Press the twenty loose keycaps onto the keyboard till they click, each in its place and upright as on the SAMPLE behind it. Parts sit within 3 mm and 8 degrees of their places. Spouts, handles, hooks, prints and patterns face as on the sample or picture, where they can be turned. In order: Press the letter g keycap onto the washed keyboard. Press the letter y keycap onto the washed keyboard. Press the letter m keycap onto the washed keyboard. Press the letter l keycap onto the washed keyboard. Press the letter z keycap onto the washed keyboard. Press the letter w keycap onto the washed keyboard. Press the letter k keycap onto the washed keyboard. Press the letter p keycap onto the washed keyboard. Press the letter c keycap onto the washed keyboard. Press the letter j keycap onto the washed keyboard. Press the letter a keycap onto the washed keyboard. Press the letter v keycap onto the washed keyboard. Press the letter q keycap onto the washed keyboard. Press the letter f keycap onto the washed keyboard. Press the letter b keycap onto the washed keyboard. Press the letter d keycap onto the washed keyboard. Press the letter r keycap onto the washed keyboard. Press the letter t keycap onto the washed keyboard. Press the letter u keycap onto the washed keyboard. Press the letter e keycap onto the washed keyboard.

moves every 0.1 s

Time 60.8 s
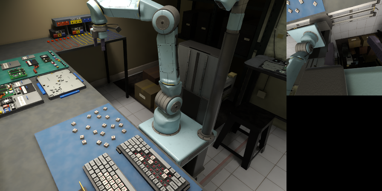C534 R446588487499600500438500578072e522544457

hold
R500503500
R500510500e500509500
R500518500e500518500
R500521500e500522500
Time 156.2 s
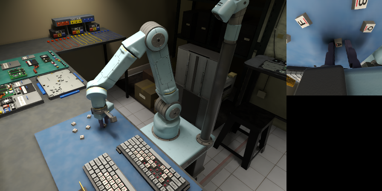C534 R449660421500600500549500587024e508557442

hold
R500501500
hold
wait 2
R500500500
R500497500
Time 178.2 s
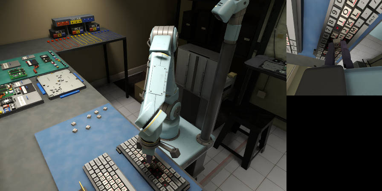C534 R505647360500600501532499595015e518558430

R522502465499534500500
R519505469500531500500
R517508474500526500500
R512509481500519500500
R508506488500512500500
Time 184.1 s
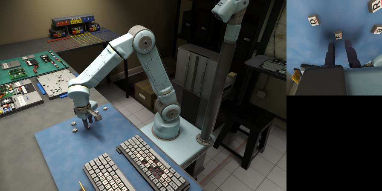C534 R432656417500600500537500593024e495561443

R495502504
R499501501500500500500
R500500500
hold
R500501500
R500505500
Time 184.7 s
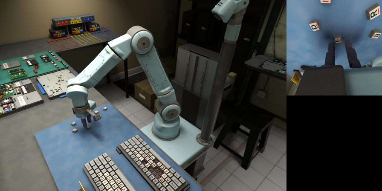C534 R430656418500600500537500593024e494562443

R501509500
R501509500
R500507500
hold
hold
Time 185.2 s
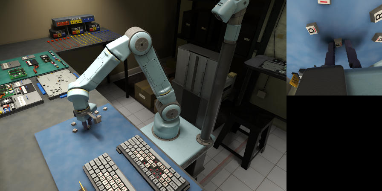C534 R430660418500600500537500593024e492562443

R500500500500500500488
hold
hold
hold
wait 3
R500497500
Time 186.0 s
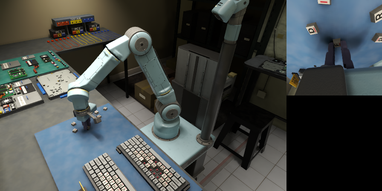C534 R430660418500600500537500593015e492562443

R501492499
R504484497500501500500
R509478493500502500500
R518478487500503500500
R526481481500505500500
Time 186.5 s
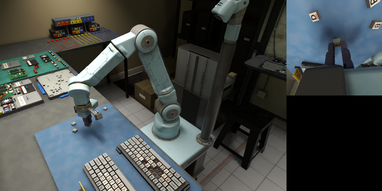C534 R435651414500600500539500592015e499560443

R534486474500507500500
R539492470500507500500
R543497468500507500500
R543499469500508500500
R541500469500508500500
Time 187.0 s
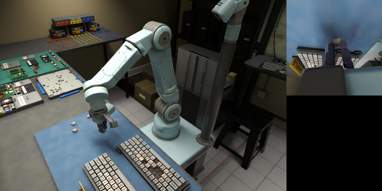C534 R456647398499600500552500586015e512556442

R541500469500508500500
R542500468500508499500
R542500468500508499500
R543500468500508500500
R542500469500508500500
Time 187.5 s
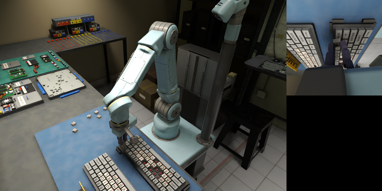C534 R479647381500600500564500577015e518556440

R542500469500508500500
R542501468500508500500
R542501469499508500500
R539503470499508500500
R534506475500506500500
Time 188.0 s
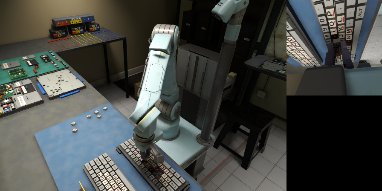C534 R499648366499600500574500567015e520557433

R526509480500505499500
R518508487
R510504492500502500500
R504501496
hold
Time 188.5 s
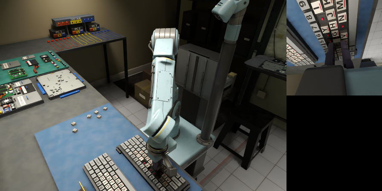C534 R510651357500600501579500562015e519558427

hold
hold
R500504500
R500508501
R499508500e494501498
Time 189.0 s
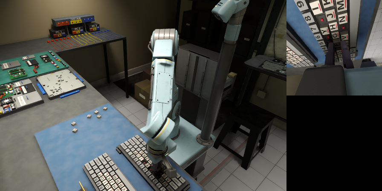C534 R510653358500600500579500562015e519558426

R499506500
hold
R501502500500500500505
hold
hold
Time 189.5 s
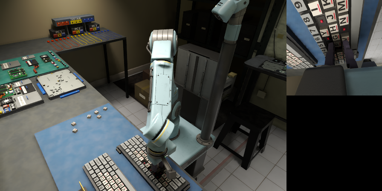C534 R510654357500600500579500562020e517559425

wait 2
R499499500
R499498500
R500497500
R501497501500500500480
R504498502
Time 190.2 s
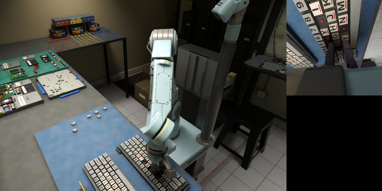C534 R510653358500600500579500562020e518559426

R505500504
R504502503
R502505501
R501509500
R500512500
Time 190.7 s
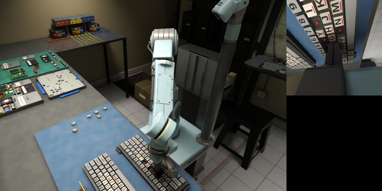C534 R512655359500600500579500562000e518558426

R500512500
hold
hold
R499500500
R499489500500500500518
R496487503
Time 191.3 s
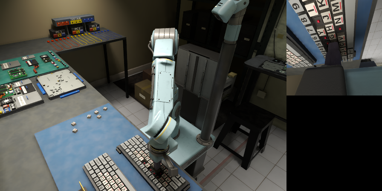C534 R511653359500600500579500562000e519558427

R493491508500499500500
R485497516500498499500
R478498523500497500500
R472499530500497500500
R468499535500497500500
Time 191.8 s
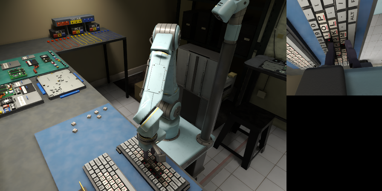C534 R500650371500600500576500565024e521556435

R466499538500497500500
R465500538501496500500
R466501537501496500500
R466501537500496500500
R466500538500496500500
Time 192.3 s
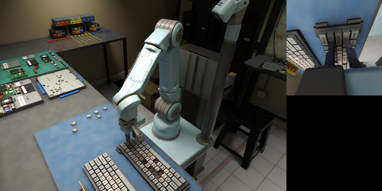C534 R482650391500600500571500571024e524554444

R465500538500497500500
R465500537500497500500
R465500537501496500500
R466500537501496501500
R466500538500496501500
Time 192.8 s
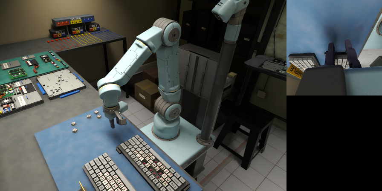C534 R463650412500600500565500576024e522554447

R466501537500496500500
R465503537500496500500
R466507536500497500500
R468509535500497500500
R472511530500497500500
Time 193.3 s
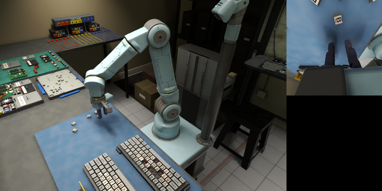C534 R445653432501600500560500580024e511556448

R479510523500498501500
R485507515501498501500
R491504509
R496502504500500500500
hold
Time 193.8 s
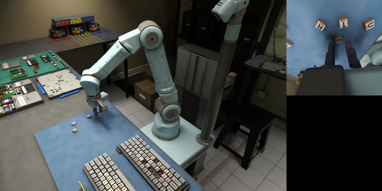C534 R439656438500600500559500581024e505557448

hold
R500505500
R501510500
R501510500
R500507500
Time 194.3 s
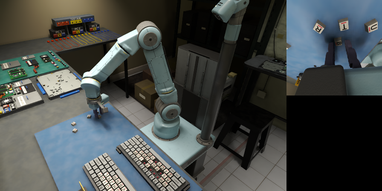C534 R439659438500600500559500581024e503558448

hold
R500501500500500500488
hold
hold
hold
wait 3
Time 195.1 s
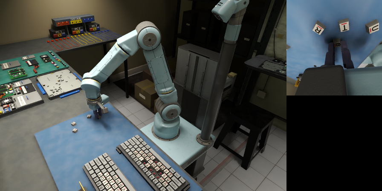C534 R439660438500600500559500581015e503558447

R500497500
R500492499500499500500
R503484497500497500500
R506479494500493500500
R512478489500486500500
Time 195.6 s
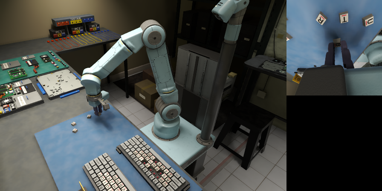C534 R441653436500600500552500586015e507557448

R518481483500480500500
R524486478500474500500
R527492475500470500500
R528497473500468500500
R528499473500468500500
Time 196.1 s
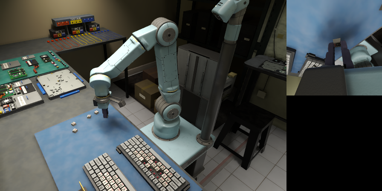C534 R455647423499600500501500600015e519555449

R529500473500468499500
R529500473500468499500
R528500473500468500500
R528500473500468500500
R529500473500467500500
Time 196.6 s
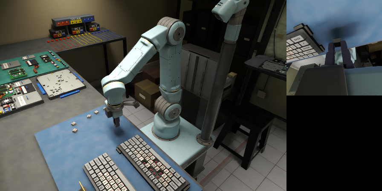C534 R470647408500600501443499582015e526554449

R529500473499468500500
R529500473499468499500
R529500472500468499500
R528500472500468500500
R529500473500468500500
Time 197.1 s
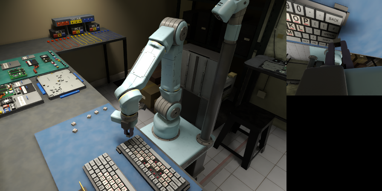C534 R486647393500600500406499535015e529554448

R529500473500468500500
R528500473499468499500
R528500473499468499500
R528500473500468500500
R528501473500468500500
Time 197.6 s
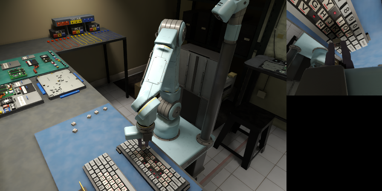C534 R502647378500600500403500475015e527554444

R527503474500470500500
R523507478500474499500
R518509483499480499500
R512507489499486500500
R507504494500492500500
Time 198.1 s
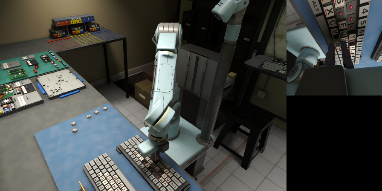C534 R511651369500600500420500440015e523555437

R503502497
hold
hold
R500504500
R500507500
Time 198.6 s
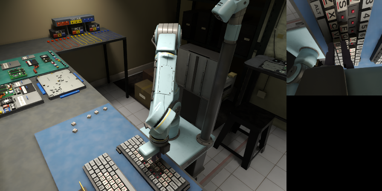C534 R512652368500600500421500438015e522556435

R500507500
R500505500
R500504500
R500502500500500500505
hold
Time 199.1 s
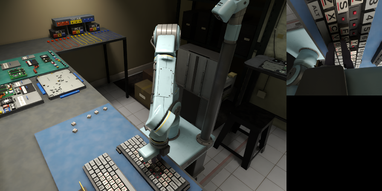C534 R512654368500600500421500438015e521556434

hold
hold
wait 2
R501499501
R500497501
R499496499500500500480
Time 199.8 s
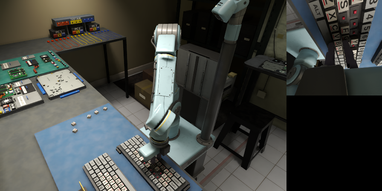C534 R512654368500600500421500438020e522556435

R496498497
R495500496
R496503497
R498505499
R500509500
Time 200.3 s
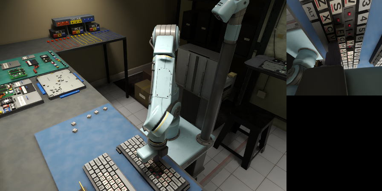C534 R511654367500600500421500438000e520556433

R501511501
R501512501500500500500
hold
hold
R500499500
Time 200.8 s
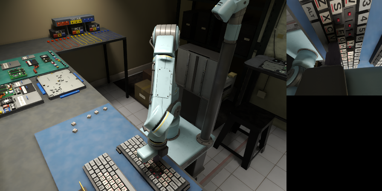C534 R511655367500600499421499438000e520556433

R500489501501500500518
R496487503500501500500
R490492505500503500500
R479497510500507500500
R470498515500510500500
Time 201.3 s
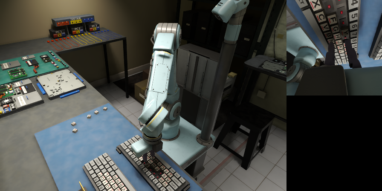C534 R504651371500600500417500444024e522556437

R461498520500513500500
R455499522500515500500
R452500524500516500500
R451501524500516500500
R452500524500516500500
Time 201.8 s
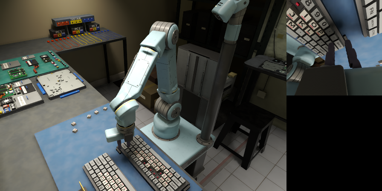C534 R482650382500600500406500467024e519555440

R452500525500516500500
R452500524500516500500
R451500524500516500500
R452500524500516501500e477505502
R452501524501516501500
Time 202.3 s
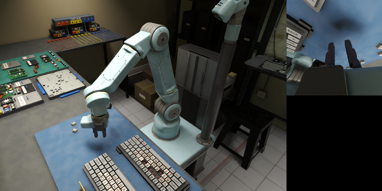C534 R453650397500600500400500501024e509557441

R452502524501516500500
R452503523500516500500
R453506524500516500500
R455509523500515500500
R461511519500513500500
